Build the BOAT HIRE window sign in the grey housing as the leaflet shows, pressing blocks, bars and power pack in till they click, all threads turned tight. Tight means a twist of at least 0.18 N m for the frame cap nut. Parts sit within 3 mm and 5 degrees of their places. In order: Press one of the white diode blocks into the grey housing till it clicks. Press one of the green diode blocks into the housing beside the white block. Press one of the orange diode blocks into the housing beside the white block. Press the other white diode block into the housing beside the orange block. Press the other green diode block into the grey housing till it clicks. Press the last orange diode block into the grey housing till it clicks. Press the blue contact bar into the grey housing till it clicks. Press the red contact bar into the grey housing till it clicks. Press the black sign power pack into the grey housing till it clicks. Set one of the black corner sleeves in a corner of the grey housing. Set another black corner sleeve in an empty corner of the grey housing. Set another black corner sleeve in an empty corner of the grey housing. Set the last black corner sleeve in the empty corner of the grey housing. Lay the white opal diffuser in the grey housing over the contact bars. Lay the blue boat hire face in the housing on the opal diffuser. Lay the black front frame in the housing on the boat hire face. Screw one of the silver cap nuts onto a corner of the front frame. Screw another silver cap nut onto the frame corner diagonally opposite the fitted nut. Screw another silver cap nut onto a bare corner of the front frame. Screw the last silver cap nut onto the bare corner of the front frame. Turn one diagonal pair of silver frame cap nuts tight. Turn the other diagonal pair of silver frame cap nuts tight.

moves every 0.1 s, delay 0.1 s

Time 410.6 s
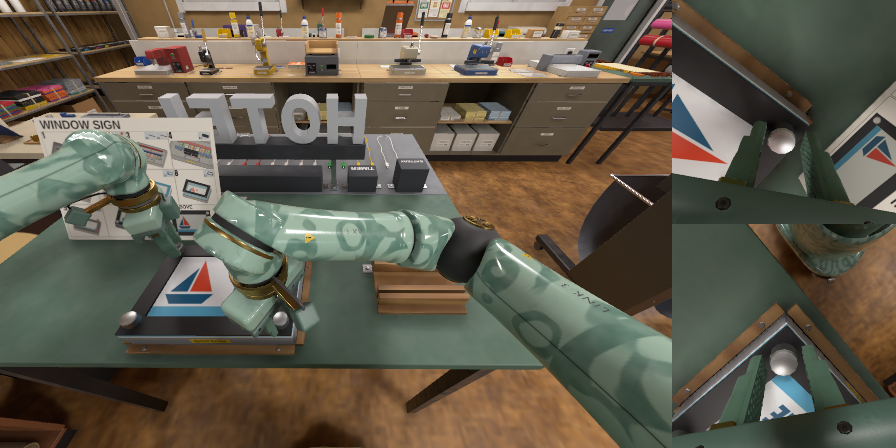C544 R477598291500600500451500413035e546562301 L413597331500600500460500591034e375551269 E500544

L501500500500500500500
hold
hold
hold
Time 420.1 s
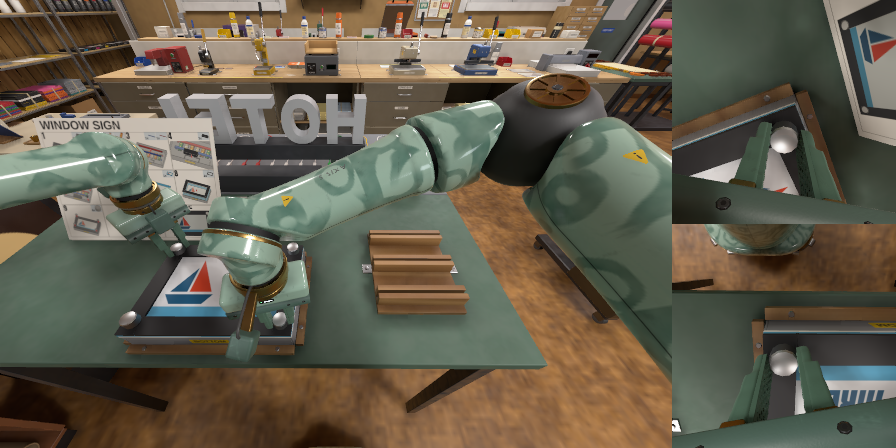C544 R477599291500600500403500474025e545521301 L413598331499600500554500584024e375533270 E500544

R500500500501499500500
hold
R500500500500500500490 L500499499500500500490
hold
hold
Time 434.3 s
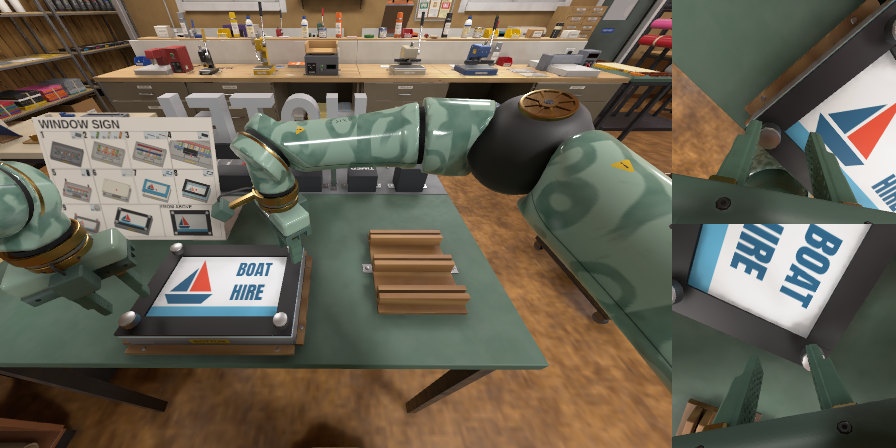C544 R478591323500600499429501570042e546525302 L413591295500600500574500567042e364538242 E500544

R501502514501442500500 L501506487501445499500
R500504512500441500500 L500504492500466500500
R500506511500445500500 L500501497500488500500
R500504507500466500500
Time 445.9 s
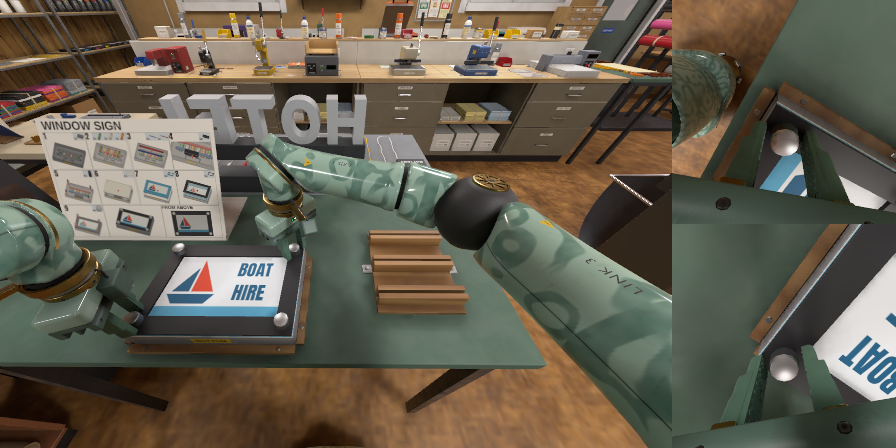C544 R477601331500600500435500424034e545547303 L413600292501600500469500595034e363542238 E500544

hold
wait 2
R500499500500476500500 L500499500501475500500
R500499500500451500500 L500499500501451500500
R500500499501442500500 L500499499501442500500
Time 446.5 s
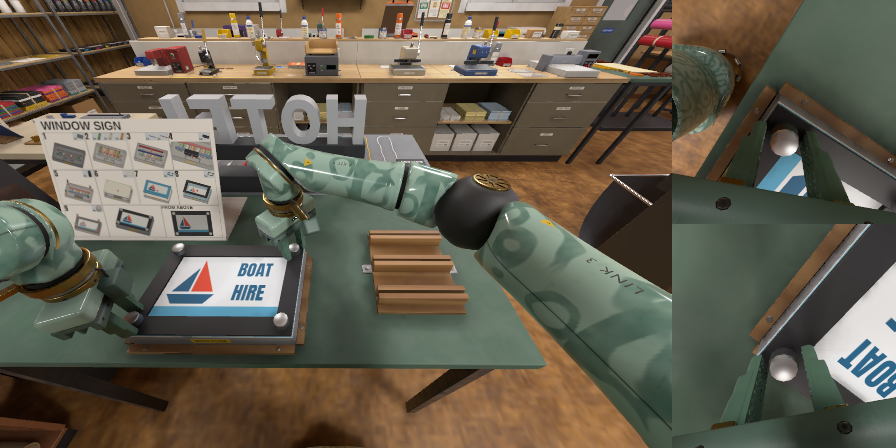C544 R477600331500600500447500415034e545546303 L413600292500600500455500589034e363542238 E500544

R500499500501441500500 L500500499501442500500
R500499500500441500500 L500500500501442500500
R500499500500442500500 L500499500501441500500
R500500499500442500500 L500499500501441500500
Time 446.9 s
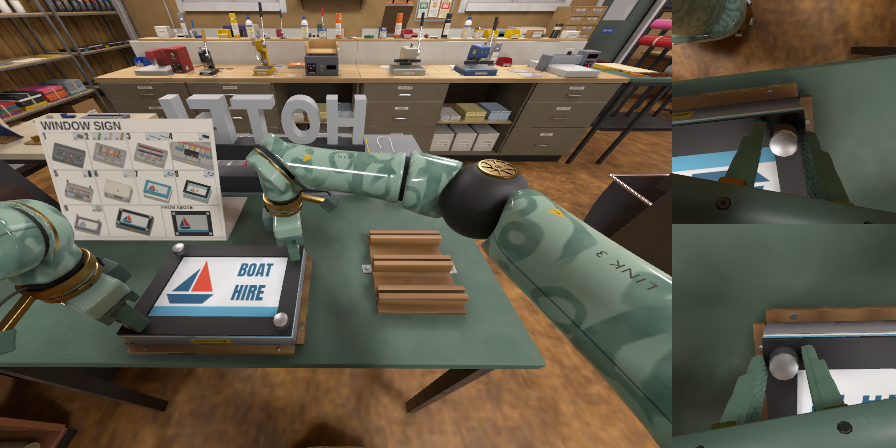C544 R477600331500600500531501405034e545542304 L413600292500600500403500524034e363542238 E500544

R500499499500441500500 L501500499501441500500
R500499499501442500500 L500500499501442500500
R501499500501442500500 L500499500501442500500
R501499500500441500500 L500499500501441500500
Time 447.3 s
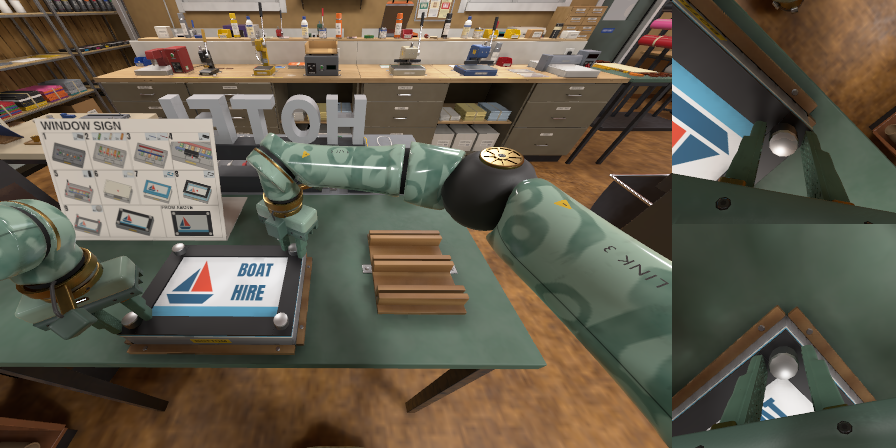C544 R477600331499600500593501463034e545538304 L413600291500600500420500440034e363543238 E500544

R500499500500441500500 L501500499501441500500
R500500499501442500500 L500500499501442500500
R500499499501442500500 L500499499501442500500
R500499500500442500500 L500499499501441500500
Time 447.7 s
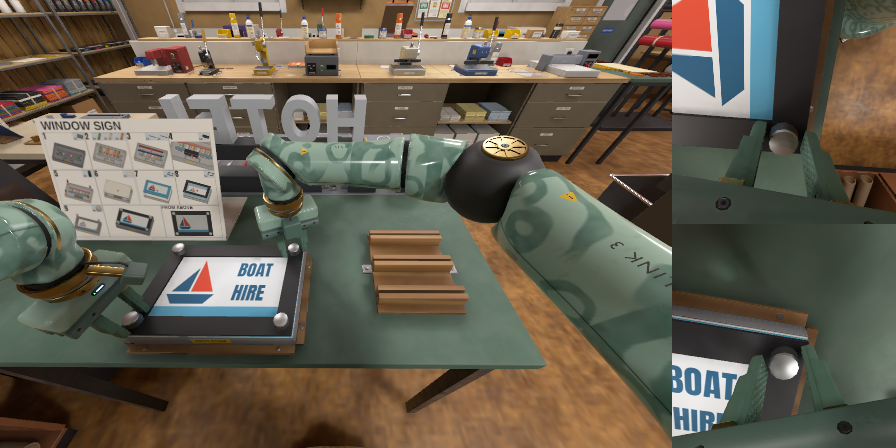C544 R477601331499600500587500548034e544535303 L413600291499600500496500400034e363543239 E500544

R500499500500441500500 L500500500501441500500
R501500500500442500500e500499500 L500500500501442500500
R500499500500442500500 L501499500501442500500
R500499499501442500500 L501499499501442500500
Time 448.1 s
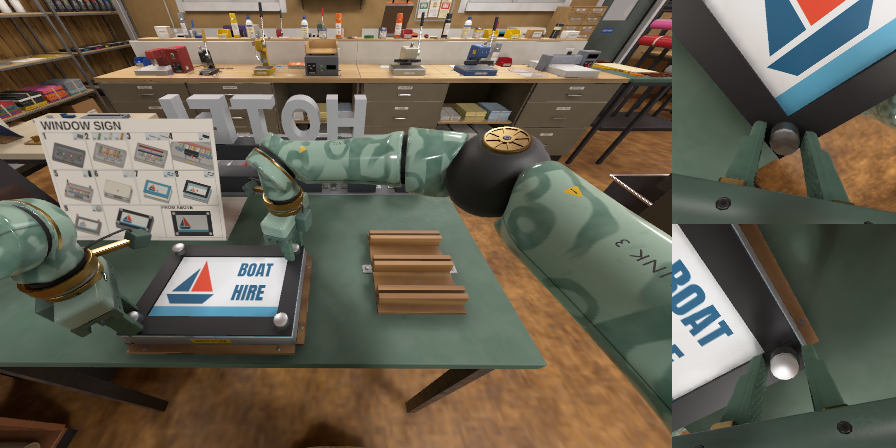C544 R477600331500600500518500598034e543533303 L413600292499600499575500433034e363543239 E500544

R500499499501441500500 L500499499501442499500
R501500499500441500500 L500500499501441499500
R500499500500442500500 L500500500501441500500
R500499500500442500500 L501499500501442500500
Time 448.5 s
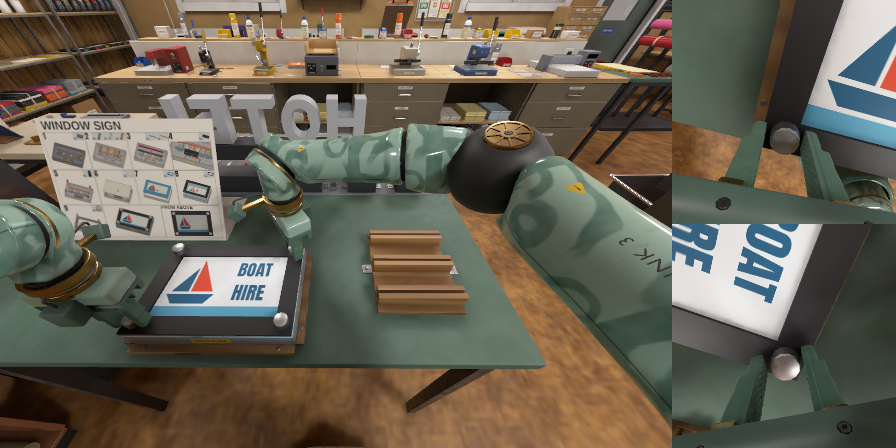C544 R477600330500600500436500577034e543531303 L413600291500600499599500515034e363543239 E500544

R500500500501442499500 L501499500501442500500
R500500499501441500500 L500500499501441500500
R500499499500445500484 L500500499501445500484
R501499500500463499500 L501499499501463500500
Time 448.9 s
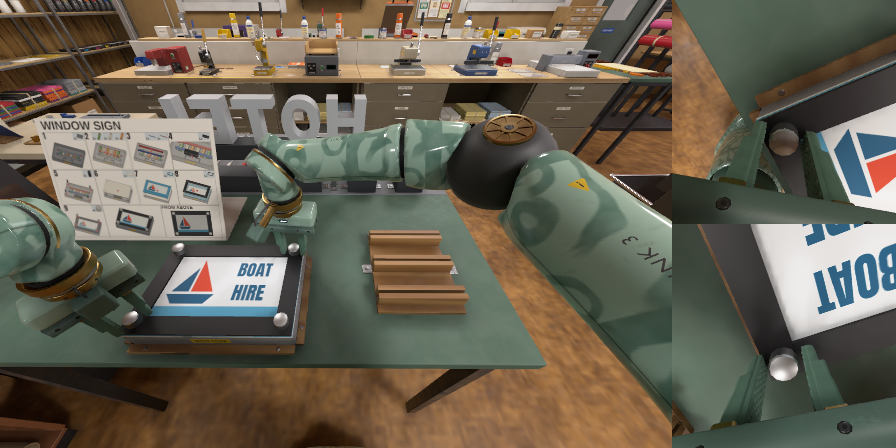C544 R477600331500600501400500500034e543529302 L413600291500600499551500586034e363543238 E500544

R500499500500482500500 L500499500500482500500
R500499500500493500500 L500499500500494500500
hold
R500499500500500500490
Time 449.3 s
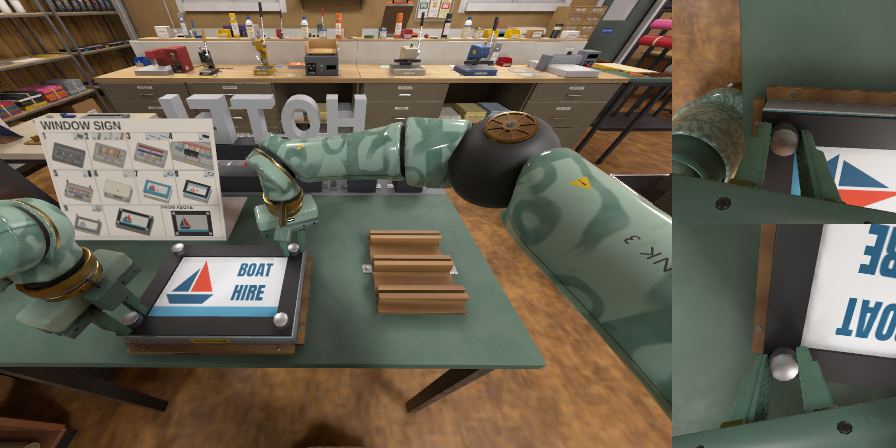C544 R477600331500600500407500464024e542529302 L413600291501600499518501598025e363543238 E500544

L500499500500500500490
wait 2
R500499500500525500500 L500499500500524500500
R500499500500549500500 L500499500499549500500
R500499500500558500500 L500499499499558500500
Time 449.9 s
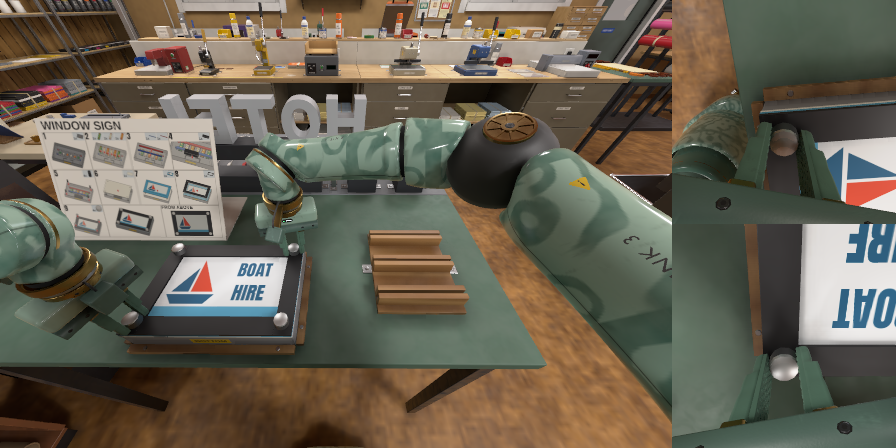C544 R477600331500600500401500488024e542529302 L413600292501600499541500591025e363543238 E500544

R500499500500558500500 L500499499499558500500
R500500500500558500500 L500499499498559501500
R501500500500558500500 L500499499498559501500
R501500500500558501500 L500499499498559501500
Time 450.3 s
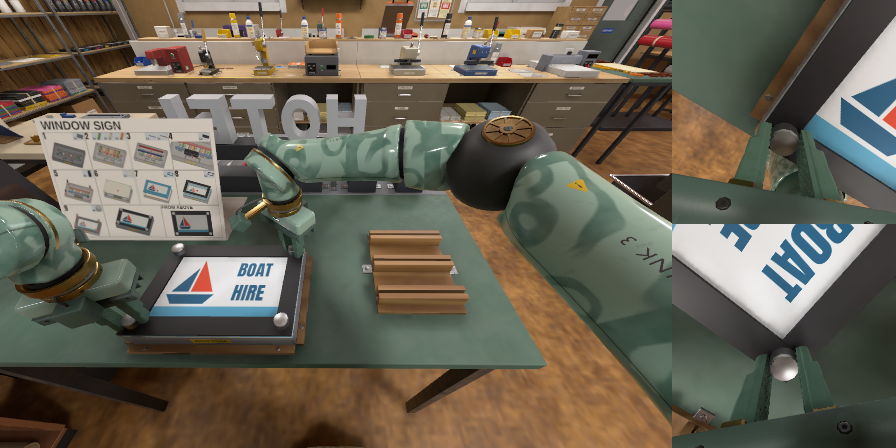C544 R477600331500600500427500568024e542530302 L414600291501600499597499526025e363543238 E500544

R501500499500558501500 L500499499498559501500
R501500499499558501500 L500500500499559501500
R501500499499558500500 L500500500499558501500
R501500499499559500500 L500500500499558501500
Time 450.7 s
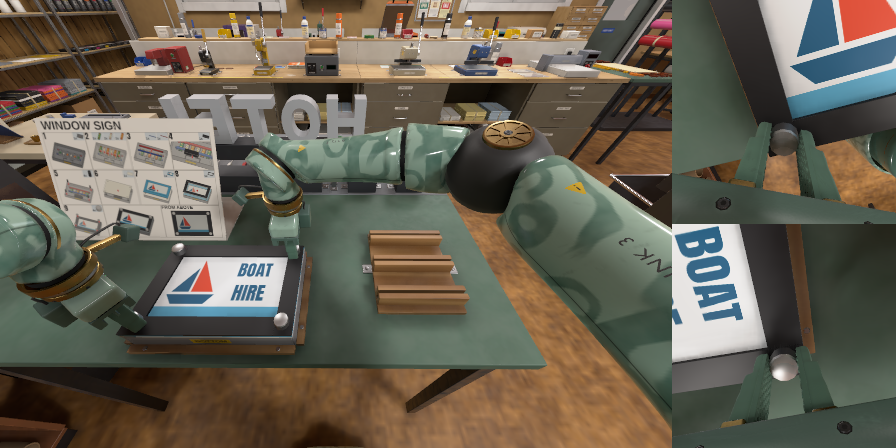C544 R477600331500600500505500600024e543531303 L414600291500600499581499442025e363543239 E500544

R501500499499559500500e503508501 L500500500499559501500
R501500499499558500500 L500500500499559501500
R501500498499558501500 L500500500499558501500
R501500498499558501500 L500500500499558500500
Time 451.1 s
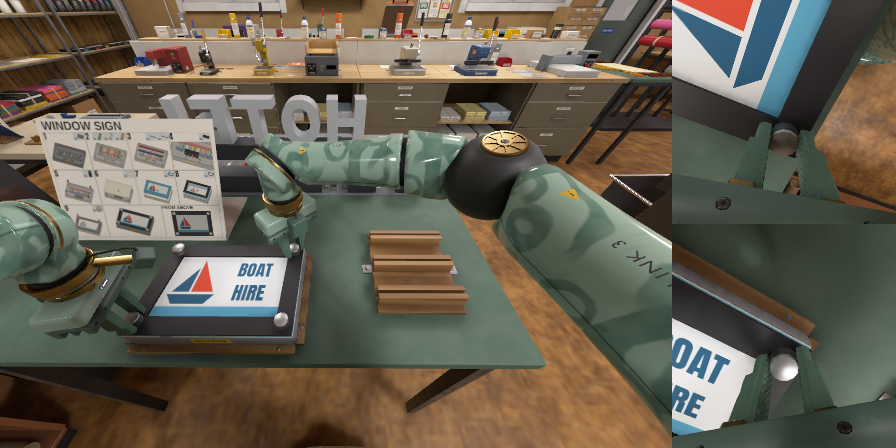C544 R477601331500600501580500560024e543534303 L413600292499600499507500400025e363544239 E500544

R501500498499558501500 L500500500499559500500
R500500498499558501500 L500499500499559500500
R500500498499558501500 L500499500498558501500
R500500498499558501500 L500500500498558501500
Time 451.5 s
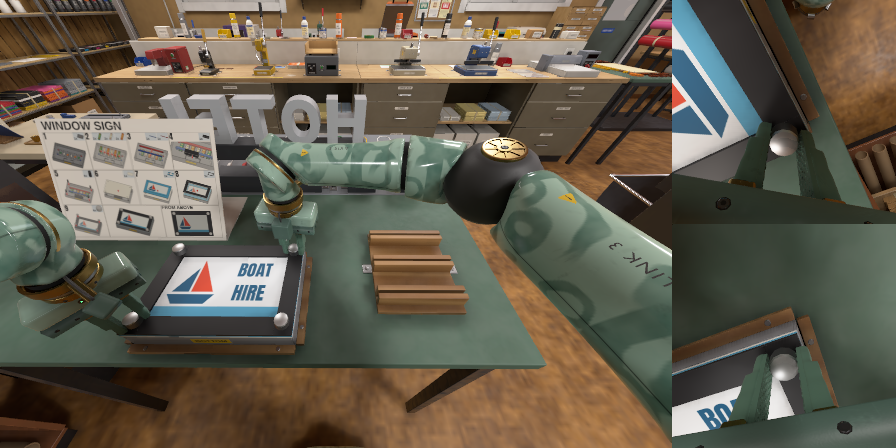C544 R477601331500600501597500477024e544536303 L414600292500600501427500431025e363544238 E500544

R500500498499558501500 L500500500499559501500
R500500498499558501500 L500500500499559501500
R500500499499558501500 L500500500499559501500
R500500499500558501500e501512501 L500500500499559501500
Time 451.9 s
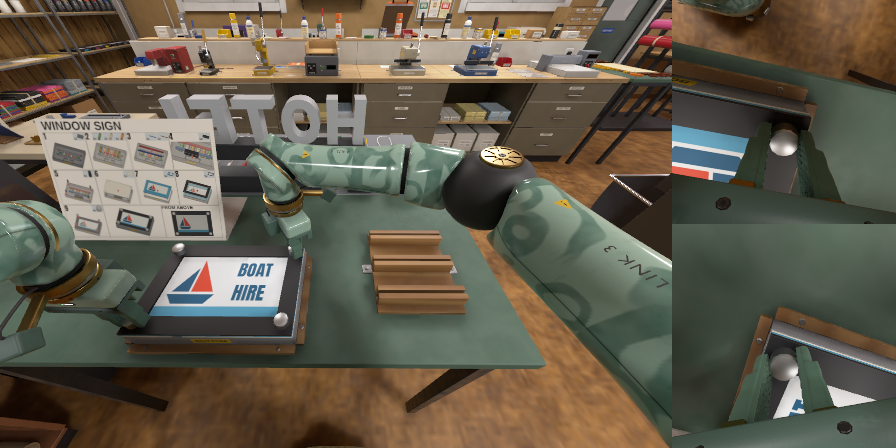C544 R478601331500600501544501410024e545538304 L414600292501600501401501512025e363544238 E500544

R500500499500558500500 L500500500499559501500
R500500499500558501500 L500500500499559501500
R500500499500555501510 L500500500499555501510
R500500499500537500500 L500500500499537501509
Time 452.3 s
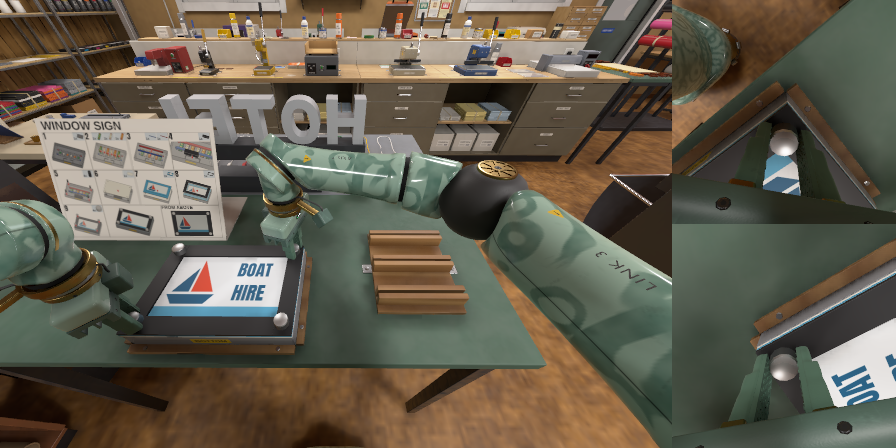C544 R477601331500600501460501408027e545543304 L414600292501600500446500584025e363544238 E500544

R500500500500518500500 L500500500500518501500
R500500500 L500500500500506500500
hold
R500500499500500500500
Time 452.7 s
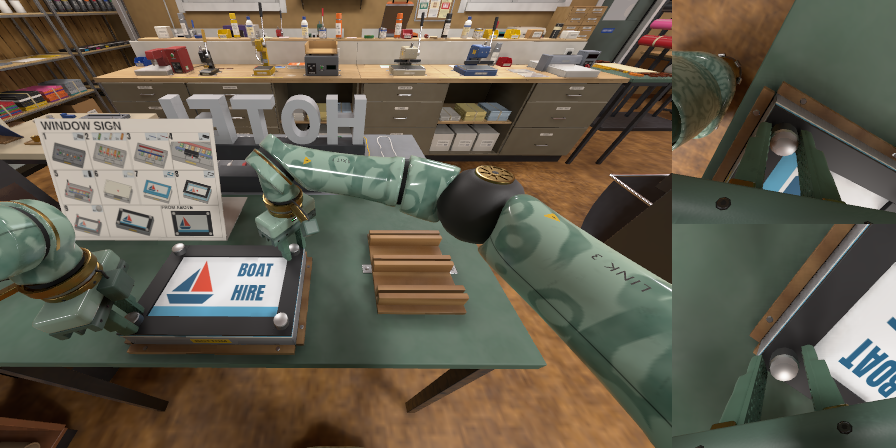C544 R477601331500600501438501422034e545544304 L413600292501600500470500595027e363544238 E500544

L500499499500500500500
hold
R500499500
hold
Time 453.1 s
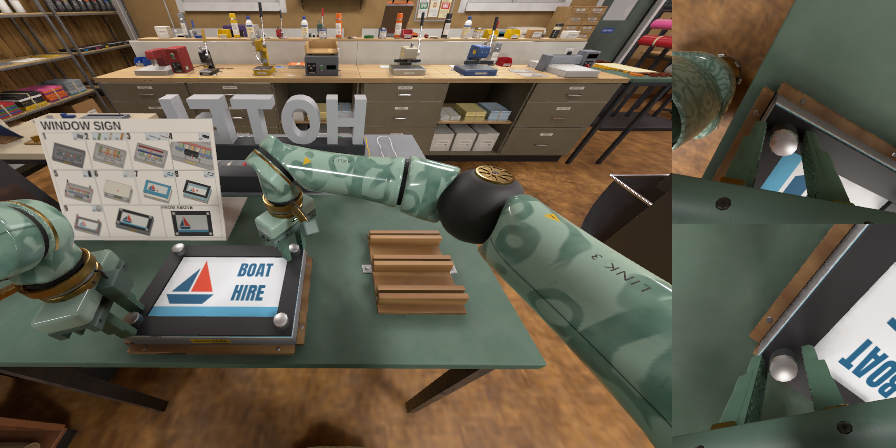C544 R477601331500600501438501422034e545544304 L413600291501600500470500595034e363544238 E500544

hold
hold
R500499499500476500500 L500500500501476500500
R500499499500451500500 L500500500501451500500
R501499500500442500500 L500500499501442500500
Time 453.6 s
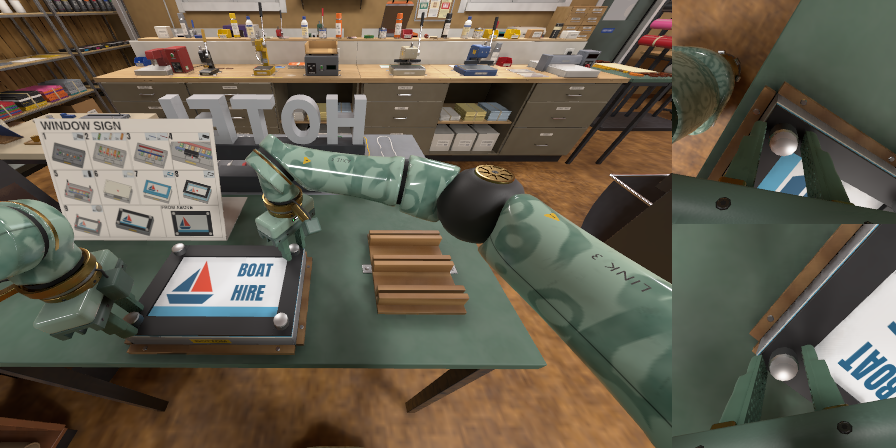C544 R477601331500600501450501414034e545543304 L413600292501600500457500590034e363544238 E500544

R501500500500442500500 L501499499501442500500
R500499500500442500500 L501499500501441500500
R500499499500441500500 L500500500501441500500
R500499499501441500500 L500500500502442500500
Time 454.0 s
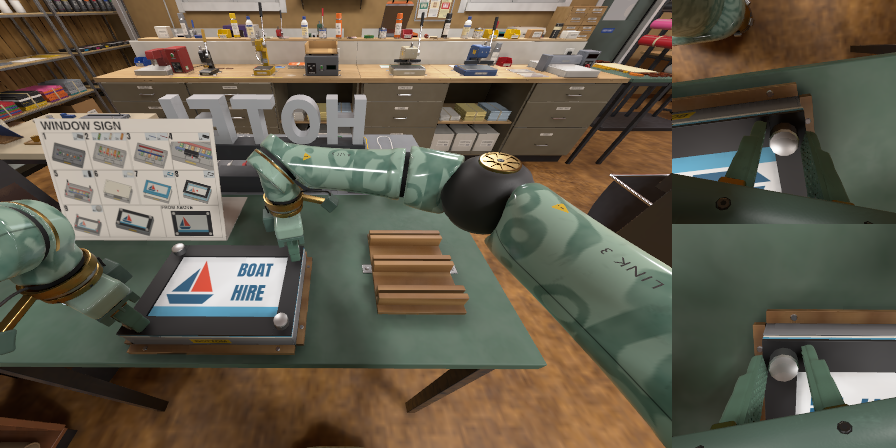C544 R477601331500600500534500406034e545540304 L413600292500600500403500525034e363544238 E500544

R500500500501442500500 L500499499502442500500
R500500500500442500500 L500499499501441500500
R500499500500442500500 L500500499501441500500
R500499499501442500500 L500500500501442500500
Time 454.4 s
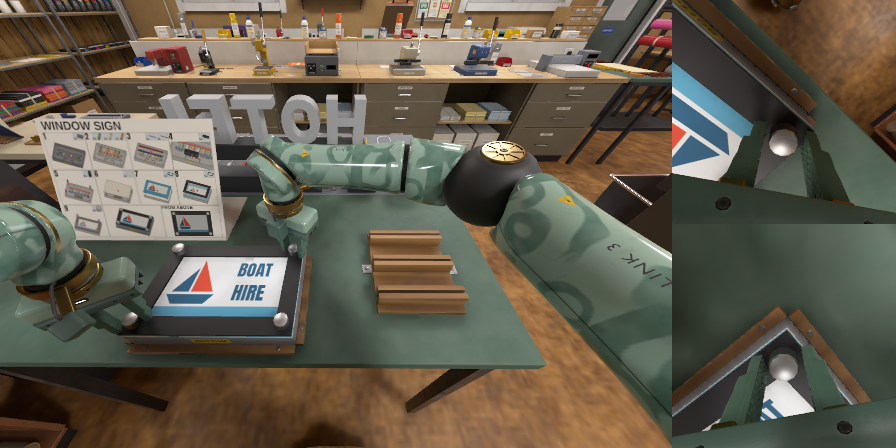C544 R477601331499600500594501466034e544536304 L413600291499600500419500441034e363544238 E500544

R500499499501441500500 L500499500501442500500
R500499499500441500500 L500499499501442500500
R500499500500441500500 L500500499502441500500
R501500500501442500500 L500500500502441500500
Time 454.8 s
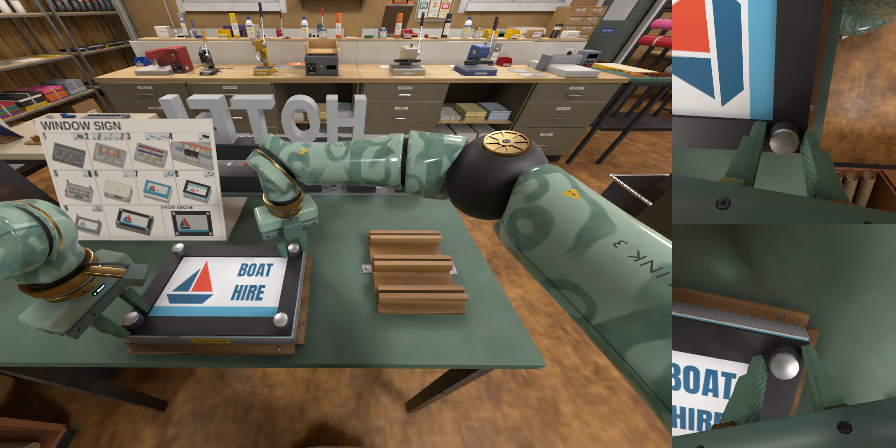C544 R477601330499600500586501551034e544534303 L413600291499600499494499400034e363545239 E500544

R501499500501442500500 L500499499501441500500
R501499500500442499500 L501499499501442499500
R500500499500442500500 L501500499501442499500
R499500499500441500500 L500500500501442500500
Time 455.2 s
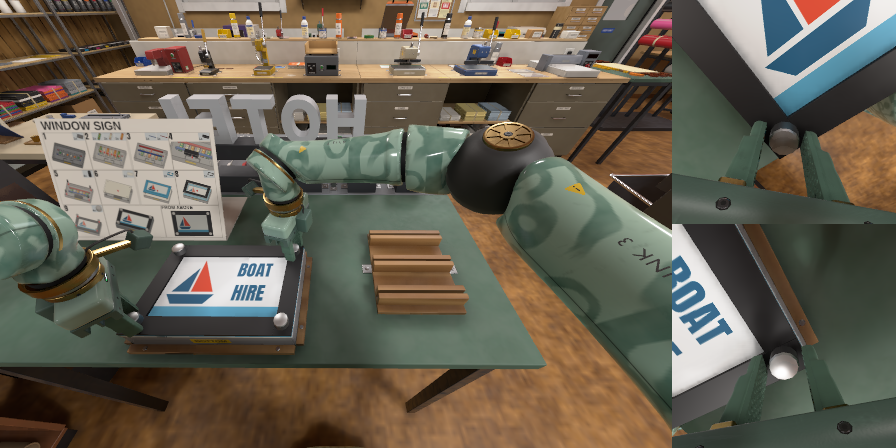C544 R478601331500600500516500599034e543531303 L413600291499600499573500432034e363545239 E500544

R500499500500442500500 L500499500501442500500
R500499500500442500500 L500499500501442500500
R500499499501441500500 L500500499501441500500
R500500499501442500500 L501500499502441500500
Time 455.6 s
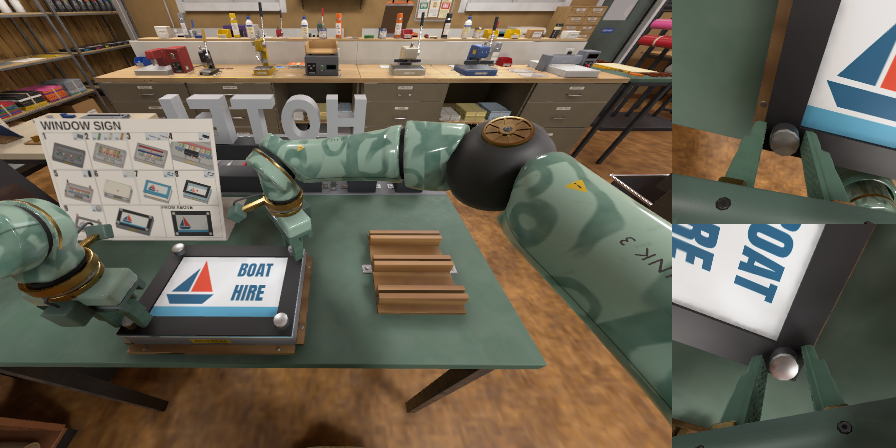C544 R477601331500600500434500575034e542530302 L413600291500600498599500513034e363545239 E500544

R501500500500445500484 L501499500502445500484
R500499500500462500500 L500499500501463500500
R500499500500482500500 L500499500500482500500
hold
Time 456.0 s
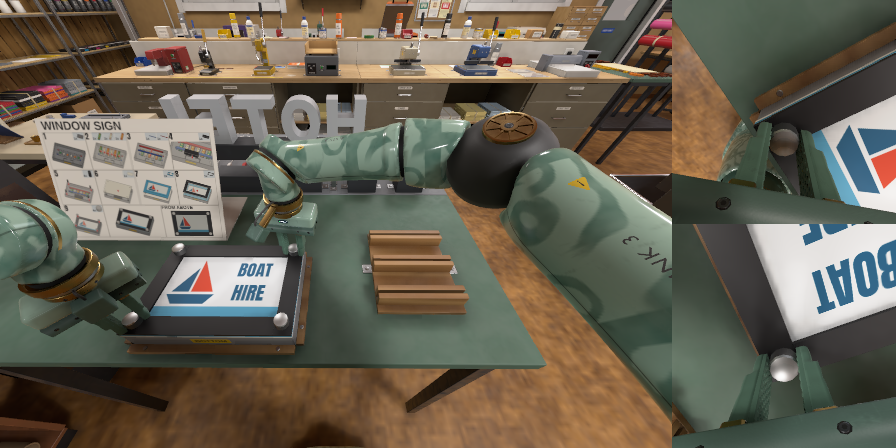C544 R477601330500600500400500509024e542529302 L413600291500600499564501577024e363544239 E500544

R500499500501499500491
L500499499500500500491
R500499500500500500500
hold
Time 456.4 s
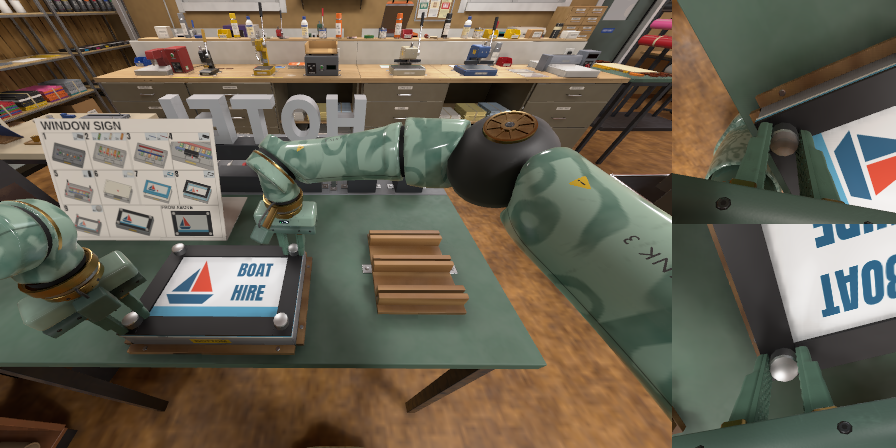C544 R477601330500600500400500504024e542529302 L413600291500600499559501580024e363544239 E500544

hold
R500499500500524500500 L500500499500524500500
R500499500500549500500e501505501 L500500499499549500500
R500499500500558500500 L500500499499558500500
R500499500499558500500 L500500499498559500500
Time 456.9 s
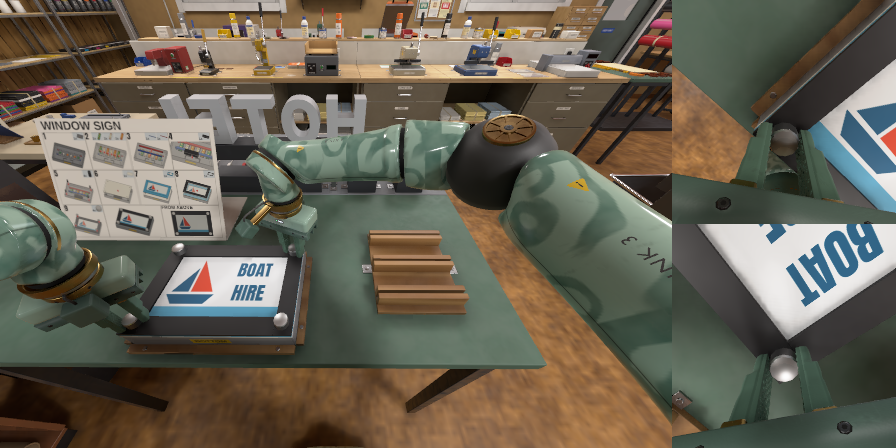C544 R477601330500600501413500548024e542529302 L413600291500600500589500545024e363544238 E500544

R501499500499558500500 L500500499498559501500
R501499500500558500500 L500500499498558501500
R501499499500558500500 L500500499498558501500
R501499499500558501500 L500500499499559501500e500498501
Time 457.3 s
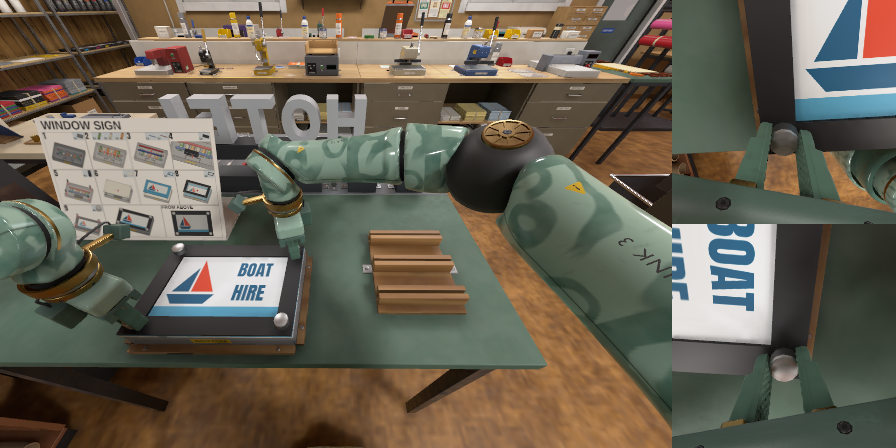C544 R477601331500600500481500598024e543531303 L414600291500600499592499460024e363544238 E500544

R501499499500558501500 L500500500499559501500
R501499499499558500500 L500500500499559501500
R501499499499558500500 L500500500499558501500
R501499499499558501500e503508502 L500500500499558501500
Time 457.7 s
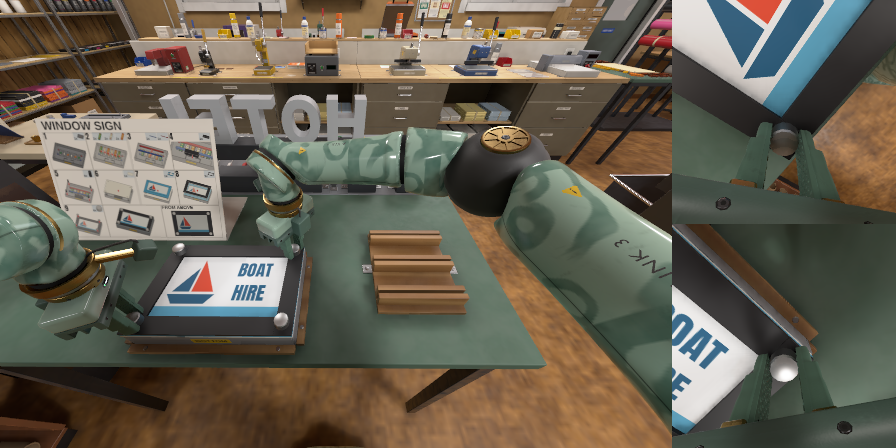C544 R477601331500600500563500578024e543532303 L413600292499600500527500404024e364544239 E500544

R500499499499558501500 L500500500499559501500
R500499498499558501500 L500500500498559501500
R500499498499558501500 L500500499498559501500
R500499498499558501500 L500500499498559500500
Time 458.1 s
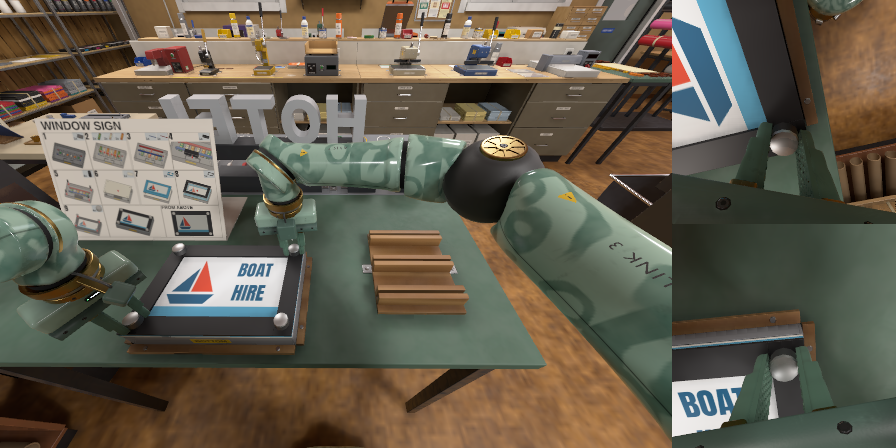C544 R477601331500600501600500502024e544535303 L413600291499600500443500418024e363544239 E500544

R500499498500558501500 L500499500498558500500
R500500498500558501500 L500499499498558501500
R500500499499558501500 L500500500499559501500
R500500499499558501500 L500500500499559501500
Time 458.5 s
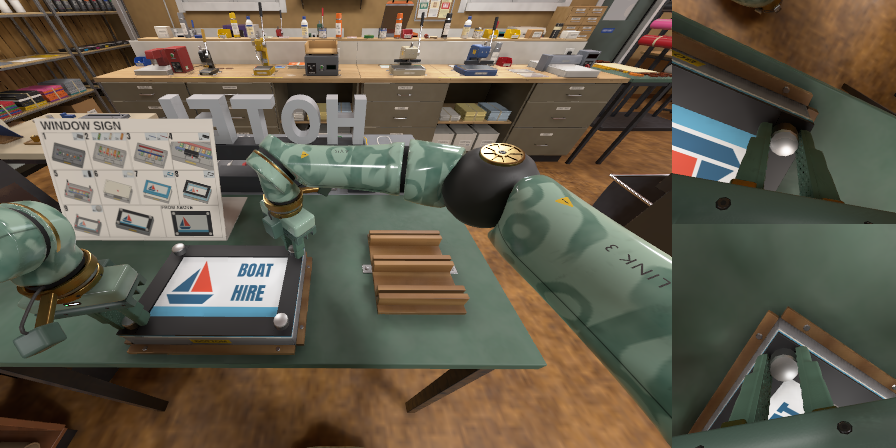C544 R478601331500600501566500425024e544537303 L414600291501600501400501492024e363544238 E500544

R499500499500558501500 L500500499499559501500
R500500500500500500500 L500500500500500500500
hold
hold
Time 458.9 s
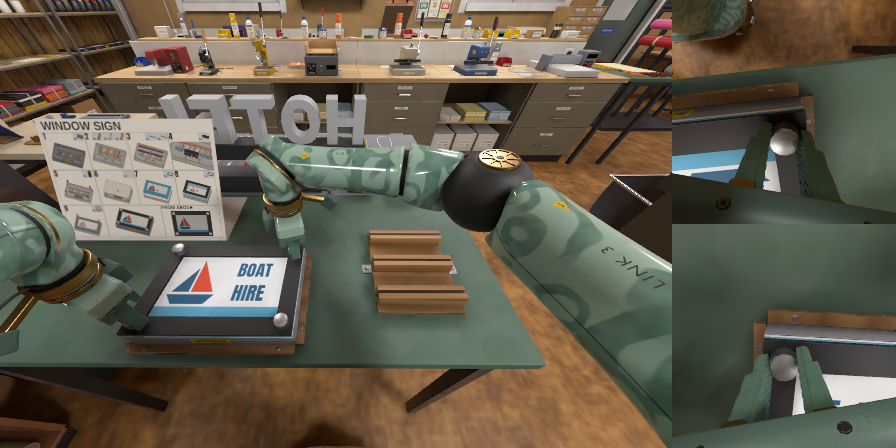C544 R477601331500600500536500407024e544539304 L414601292501600501404501526024e363544238 E500544

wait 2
R500500500500501500500 L500500499500501500500
R500500500500515500500 L500500499500515501500
R500500500500529500500 L500500500500529501500
R500500500500524500500 L500499500500523500500
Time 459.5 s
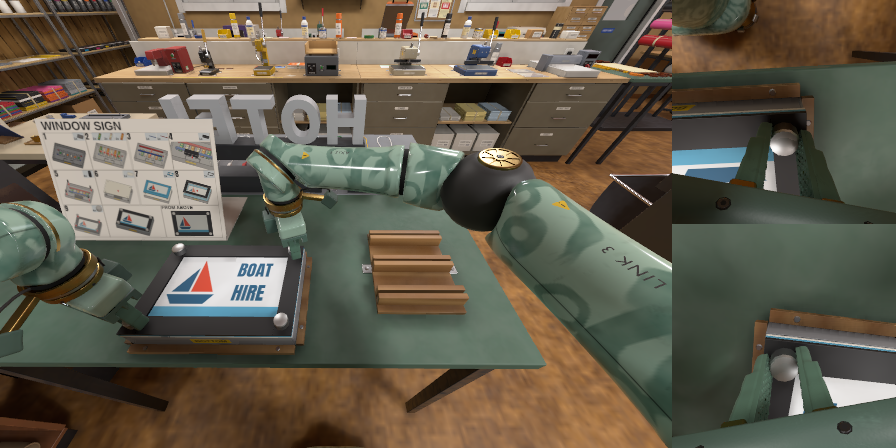C544 R478601331500600500530500405024e544539304 L413601292501600501406500533024e363544238 E500544

hold
L500499500500503501500
hold
hold
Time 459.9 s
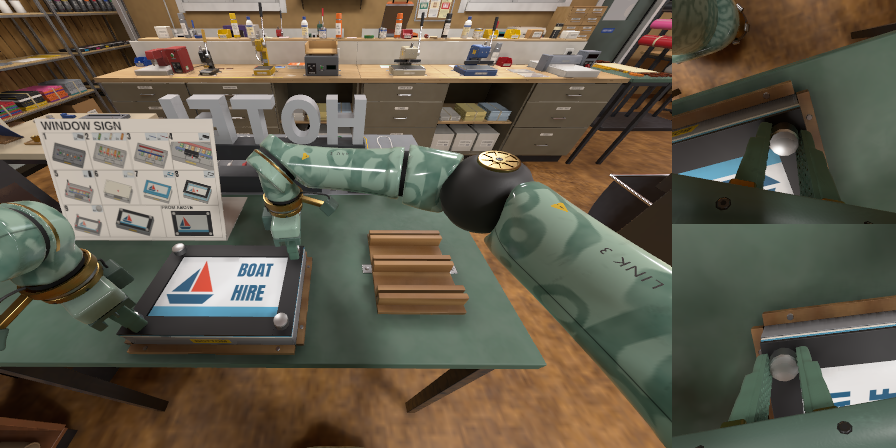C544 R478601331500600500510500401024e544540304 L414601292501600500414501550024e363545238 E500544

R500500500501501500514 L500499500501501500514
hold
R500500499500501500500
L500500499
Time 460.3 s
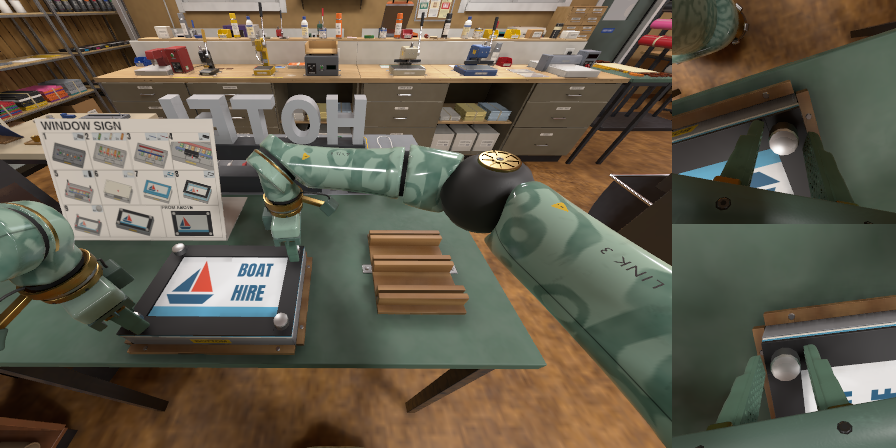C544 R478601331500600501510501400038e544540304 L413600292501600501414501551038e363544238 E500544

hold
hold
R500484499 L500484499
R503468498 L498468498
R514459493 L487460493
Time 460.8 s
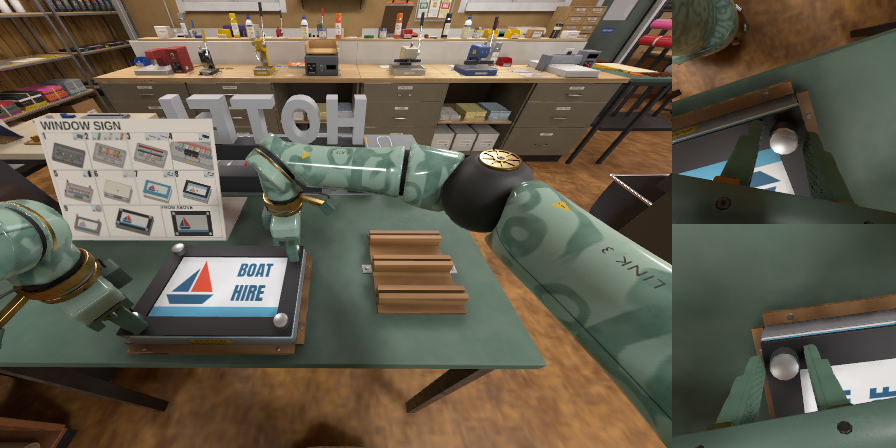C544 R478599331500600500509500400038e545538303 L413598291501600501414500551038e363544237 E500544

R527459487 L474460487499500501500
R538465483 L463465482
R543473481 L458473480e505466452
R538481483 L463481482
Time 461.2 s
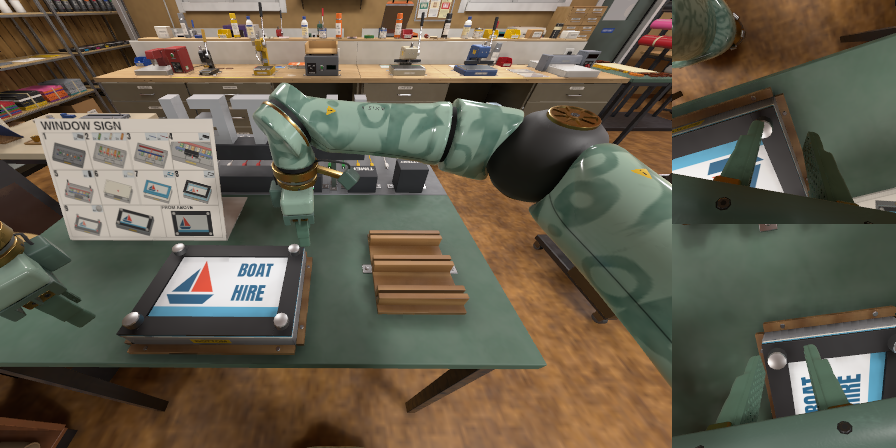C544 R488582326500600501509501400038e557527304 L403582287501600501414500551038e363532226 E500544

R528487487 L473487487
R515493493 L485493494
hold
hold
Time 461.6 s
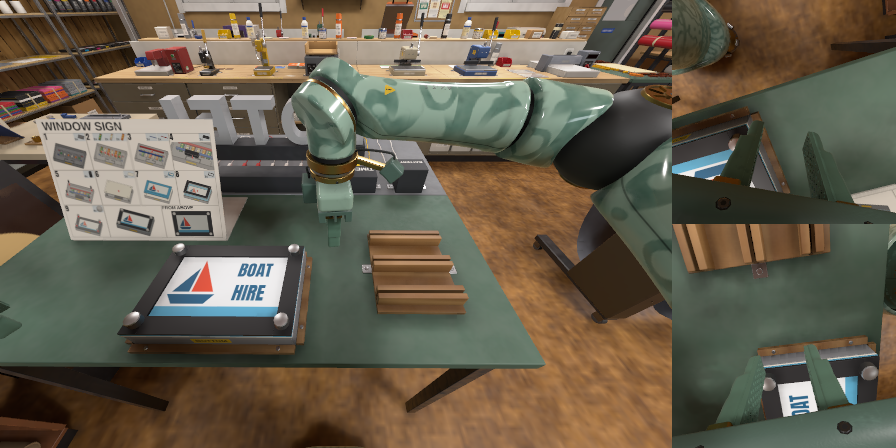C544 R500576321500600501509501400038e570524304 L391576282501600502414500551038e365525213 E500544

L500500499
hold
hold
hold
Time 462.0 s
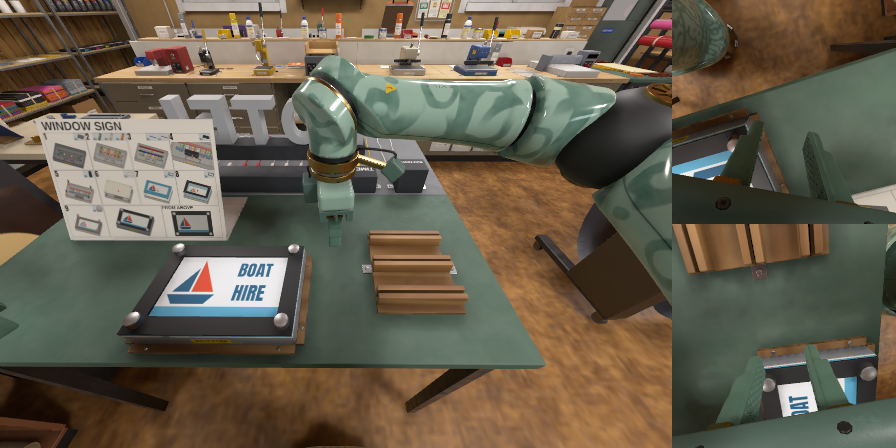C544 R500576321500600500509500400038e570524303 L391576282501600501414500551038e365525213 E500544

hold
hold
hold
hold
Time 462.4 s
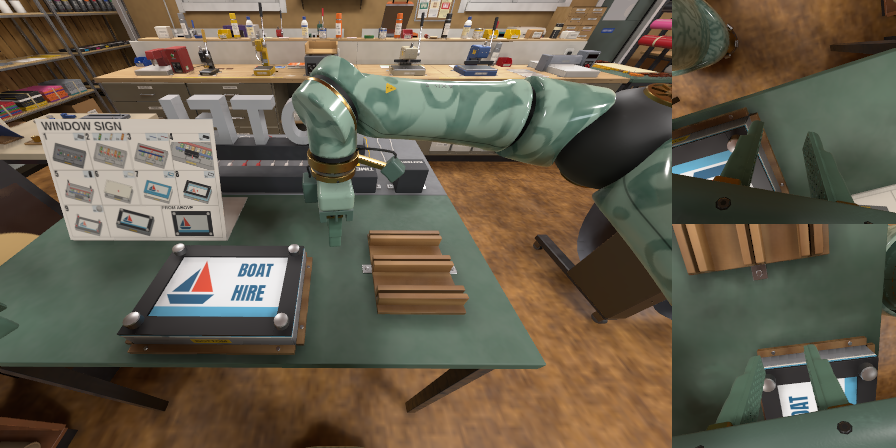C544 R500576321500600500509500400038e570524303 L391576282501600501414500551038e365525213 E500544

hold
hold
hold
hold
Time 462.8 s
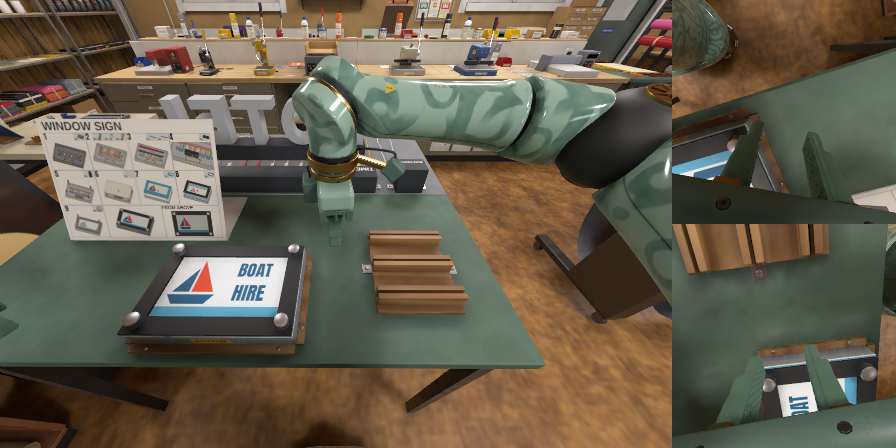C544 R500576321500600500509500400038e570524303 L391576282501600501414500551038e365525213 E500544

done
